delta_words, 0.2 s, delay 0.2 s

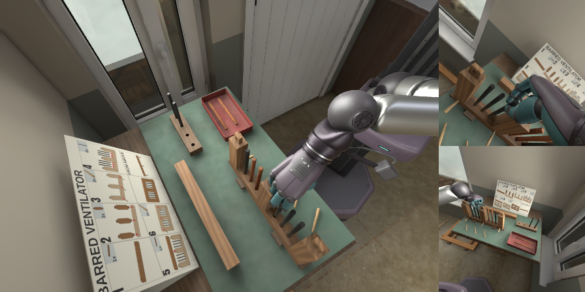R 129 507 158, -4 100 -5, -78 -6 -63, 3, tips 16 40 124, 21 58 124, 4 58 122, -10 40 66, -21 39 59. Base. Camera 707, -5 85 53, 100 6 0

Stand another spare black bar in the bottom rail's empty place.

R down 7 away 1 close 3t499508497i500497499m501495497r500500501l500500500 B500500500
